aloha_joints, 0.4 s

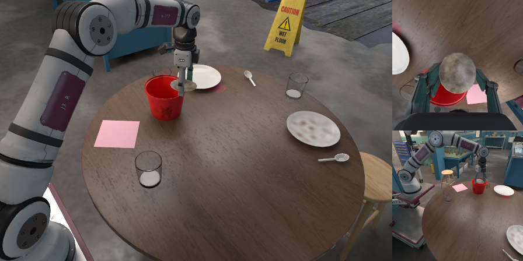R joints -30 46 -16 64 12 71 64, 927 247 171, 0 1 -100, -75 -66 -1, 73. Torso joints 297. Camera 410 -423 758, 48 54 -69, 78 -62 5
[-0.531, 0.796, -0.274, 1.125, 0.211, 1.241, 1.113, 0.61, 0.297]

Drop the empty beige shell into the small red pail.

[-0.632, 0.837, -0.250, 1.034, 0.192, 1.282, 1.173, 0.53, 0.297]
